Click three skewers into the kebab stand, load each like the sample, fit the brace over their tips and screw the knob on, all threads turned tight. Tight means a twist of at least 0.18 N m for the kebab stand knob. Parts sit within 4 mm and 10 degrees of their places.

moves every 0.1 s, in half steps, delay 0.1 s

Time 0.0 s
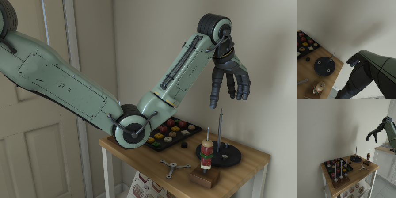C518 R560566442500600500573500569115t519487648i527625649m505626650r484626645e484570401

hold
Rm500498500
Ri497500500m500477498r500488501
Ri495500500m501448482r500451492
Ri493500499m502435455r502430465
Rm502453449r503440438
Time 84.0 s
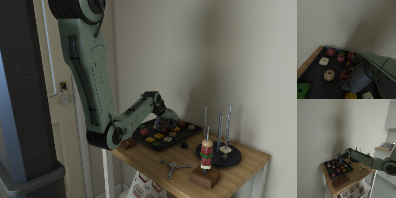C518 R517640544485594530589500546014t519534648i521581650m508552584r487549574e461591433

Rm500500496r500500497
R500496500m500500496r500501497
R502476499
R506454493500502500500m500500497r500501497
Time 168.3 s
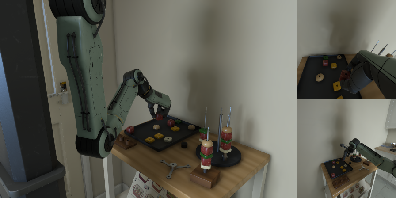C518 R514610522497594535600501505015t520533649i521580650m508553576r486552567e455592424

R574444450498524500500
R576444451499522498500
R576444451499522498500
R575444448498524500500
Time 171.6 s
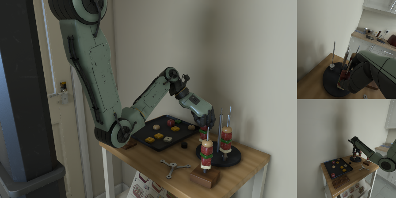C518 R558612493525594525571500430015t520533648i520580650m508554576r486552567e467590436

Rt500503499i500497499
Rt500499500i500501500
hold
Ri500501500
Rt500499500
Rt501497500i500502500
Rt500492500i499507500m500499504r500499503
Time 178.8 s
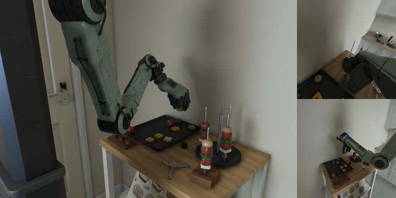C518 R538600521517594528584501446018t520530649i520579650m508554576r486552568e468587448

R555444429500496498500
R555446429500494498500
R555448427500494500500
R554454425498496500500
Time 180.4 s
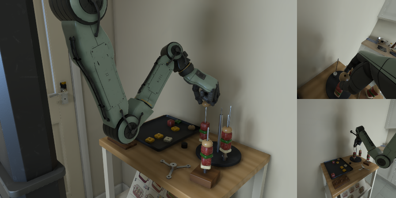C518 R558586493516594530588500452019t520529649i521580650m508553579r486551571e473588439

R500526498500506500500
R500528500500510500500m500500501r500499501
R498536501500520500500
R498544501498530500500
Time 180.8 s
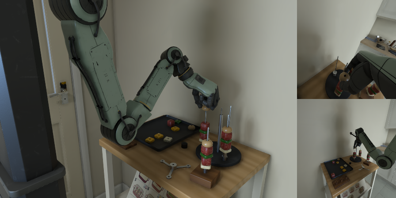C518 R558592493518594529584500446019t520529649i521580650m508553580r486550571e471589438

R500550502498534500500t501506499
R499548504500534500500t501507499i500495499r500500499
R498540501500528500500t501508499i500494499m500500498r500501498
R498528501500520500500t501509498i501492498m500501497
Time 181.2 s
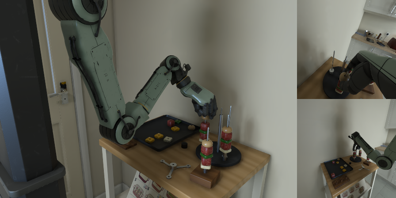C518 R558603493525594523568500427018t520529649i520580650m508553580r486550571e471588440

R500514500500510500500t501507499i501493499r500501498
Rt500504499i500496499m500500499
Rm500499501r500500501
R500502500m500499502
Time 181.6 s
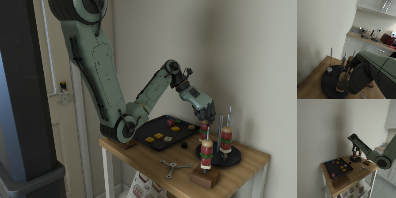C518 R558605493527594522563500423019t520529649i520580650m508553578r486551569e471588441

Rt500504499i500497499
Rt500501500i500499500m500501500r500500499
Rt500499500i500500501m500501499
Ri500501500
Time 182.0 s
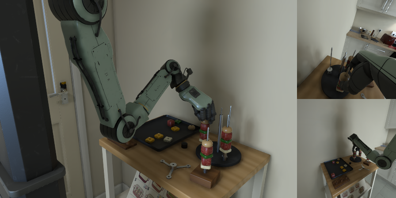C518 R558605493526594522563500423020t520528649i520581650m508554578r486551569e471588441

Rt500499500m500500499
Rt500499500i500501499
Rt500497500i499503500
Rt500493500i499508500m500499503r500499503
Rt500495500i500506500m500499507r500499506
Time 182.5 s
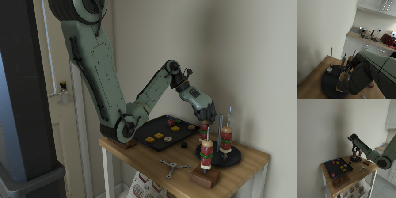C518 R558605493526594522563500423024t520526649i520584650m508553578r486551569e471588441

Rt500498500i500504500m500500507r500499507
R499496498m499500507r500499506
R484486488m499500505r500499505
R469476476500498500500m500500504
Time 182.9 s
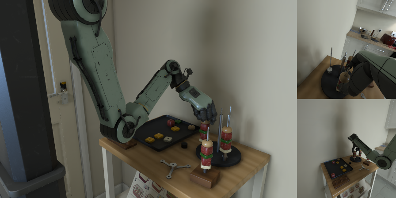C518 R558605492526594522563500423029t520523649i520589650m508553586r486549577e470589440

R458476477500486502500
R452480486498476501500
R456488495497470503500
R464496504497466503500
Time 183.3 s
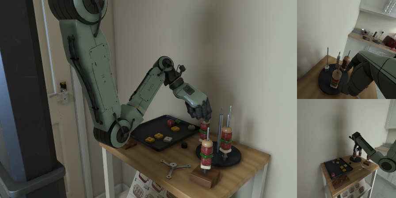C518 R548600488523594524573500431029t520523649i520589650m508553589r486549579e464591433

R469500509497464503500
R470502511497466503500
R474504514498466501500
R476508515498464501500
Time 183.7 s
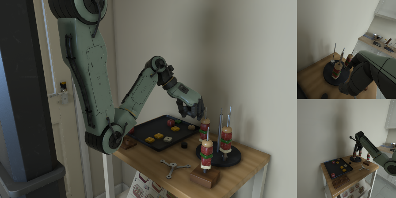C518 R541600490514596526588500453029t520523649i520589650m508553589r486549579e459592427

R477508517498464501500
R479510519496466501500
R483512520496466501500
R483512520498466501500
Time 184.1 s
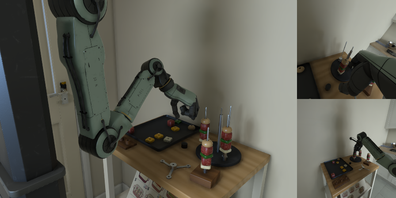C518 R535602495506596526598499479029t520523649i520589650m508553589r486549579e456592423

R483512520498466501500
R482512522496466501500
R484514523496466501500
R486516523498466500500
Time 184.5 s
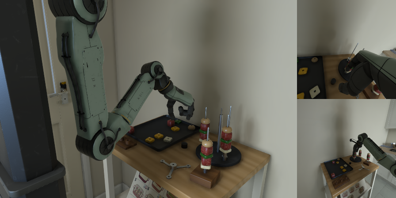C518 R531605499499597523600500506029t520523649i520589650m508553589r486549579e455592421

R484518523498466500500
R484520525498466500500
R486520525498466500500
R487522526498466500500
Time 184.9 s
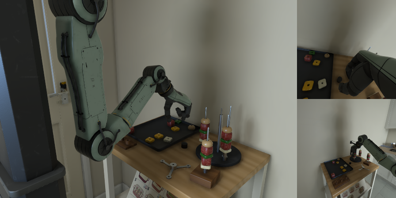C518 R527609505493598519595500532029t520523649i520589650m508553589r486549579e455592421

R489524528498466500500
R489526528499466498500
R489528528499464498500
R491530529498464500500
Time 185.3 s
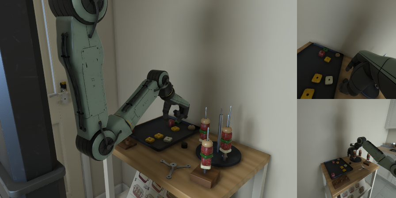C518 R525615511490598514583500556029t520523649i520589650m508553589r486549579e456592422

R493532529500466500500
R490534531500466498500
R491538529500466498500
R491540527500470498500
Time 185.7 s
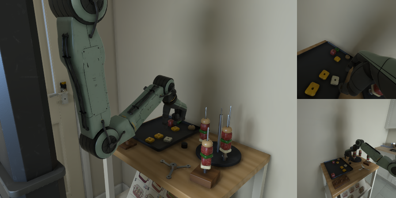C518 R522622517488599510564500577029t520523649i520589650m508553589r486549579e459592425

R493542519500480500500
R498540510500490500500
R500524502500496500500
hold
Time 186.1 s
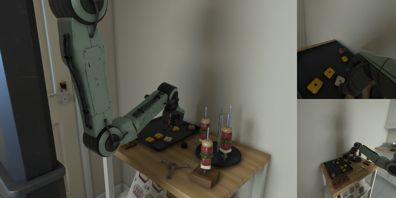C518 R521631521487599508553501585029t520523649i520589650m508553589r486549579e460592426

hold
hold
hold
R500520502500498500500
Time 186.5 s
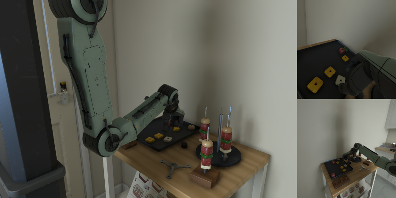C518 R521631521487599508553500585029t520523649i520589650m508553589r486549579e460592426

R500540502500496500500
R500548500
R500542500
R500524500
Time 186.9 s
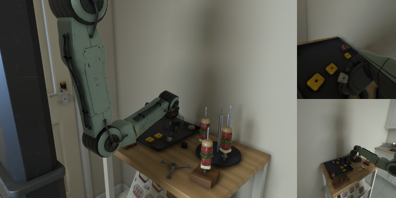C518 R521641521486599508552501586029t520523649i520589650m508553589r486549579e459592425

R500508500
hold
R500504498500498500500
Rt499501500
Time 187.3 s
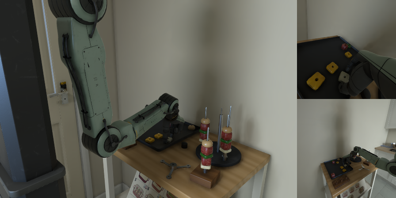C518 R521641521486599508551500586029t520523649i520589650m508553589r486549579e460592425

hold
Rt499502500i500498500
Rt499505500i500495500
hold
Ri500495500
Rt499505500i500495500
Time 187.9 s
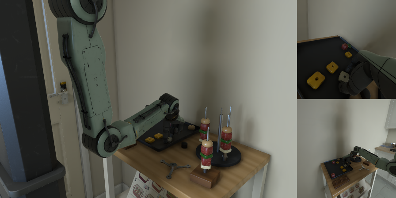C518 R521641521486599508551500586025t520525649i520586650m508553589r486549579e460592425

Ri500495500
Rt499505500i500494500
Rt500506500i501494500
Ri501494500
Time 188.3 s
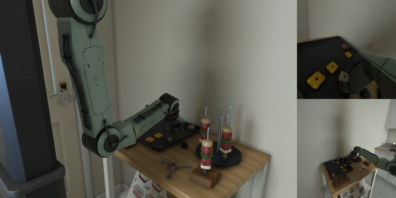C518 R521641521486599508551500586020t520527649i520581650m508553589r486549579e460592425

Rt500504499i501496499
Rt500508498i501493498m500500498r500500498
Rt500512497i501490497m500500496r500500496
hold
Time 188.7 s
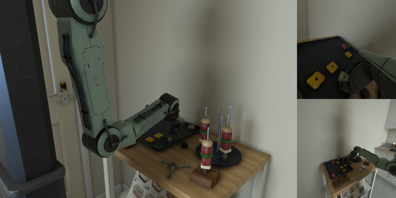C518 R521641521486599508551500586019t520528649i521578650m508553588r486549578e460592425

Rt500512498i501490498m500500496r500500497
Rm500500496r500500497
Rm500500496r500501497
Rm500500496r500501497
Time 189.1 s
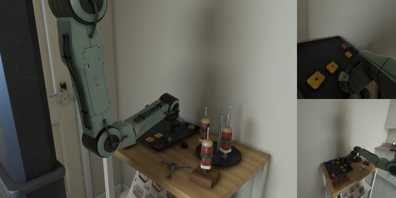C518 R521641521486599508551500586018t520528649i520578650m508553583r486549574e460592425

R500502502m500500496r500501497
R502482500
R508458500m500500497r500501497
R527440498t501510498i501492498m500501497r500501497
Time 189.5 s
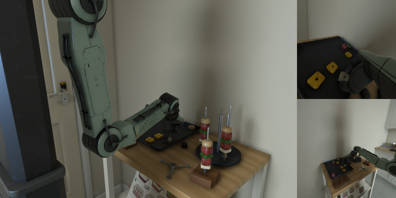C518 R522638521486599508551500586018t520529649i520578650m509553578r486550570e460592426

R546430497500498500500t501509498i501493498
R561426496500496500500t501510498i501492498r500501499
R569430496500494500500t501509498i501492498r500501499
R572432493500494502500t501510498i501491498
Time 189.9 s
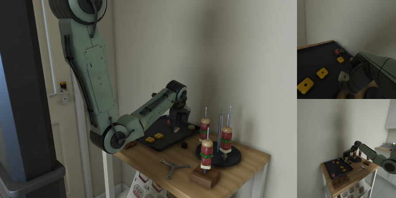C518 R532623520487599508549500587018t520529649i520579650m509554576r486551568e469590433

R573432489500496502500t501509498i501492498
R572434485500496500500t501505499i501495499m500500501r500500501
R573436481498496500500m500499502r500499502
R573438479498496500500m500499503r500499503
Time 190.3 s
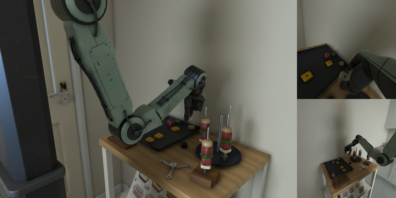C518 R549608517486599508546500589019t520529649i520579650m509554576r486552568e484585439

R574438477500496500500m500499503
R575442473498496500500t500506499r500499502
R574444469499494498500t501507499i501493498
R573448462t501509499i501492498m500501499r500500499
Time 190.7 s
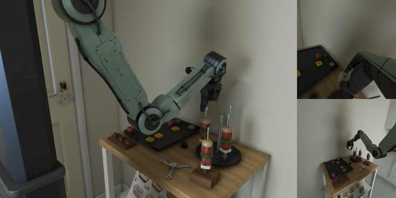C518 R565595512486599506543500590018t520529649i521579650m509553579r486550571e500578442

R575450457500496500500t501510498i501491498m500501498r500501498
R572456452500496500500t501511498i501491498
R568468451500496500500t501512497i501490497m500500498r500501498
R548492462
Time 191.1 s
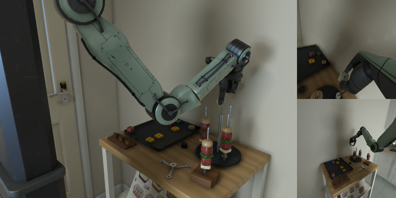C518 R581585502486599506540500592018t520529649i520579650m509554577r486551569e514570441

R526510478t501511498
R508512492
Rt500509498i501491498m500501499
Rt500506499i500494499
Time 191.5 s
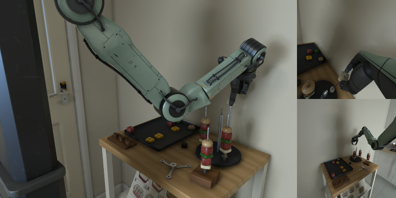C518 R587585497486599506539500592018t520529649i520579650m509554576r486552568e515569439

Rt500505499i500495499m500500502r500499501
Rm500499503r500499502
Rm500499504r500499503
hold
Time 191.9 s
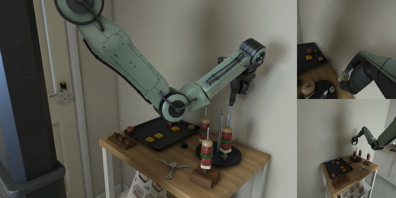C518 R587586497486599506539500592019t520529649i520579650m509553578r486551569e515569439

R500500500500498500500
hold
R500500500
R500502500
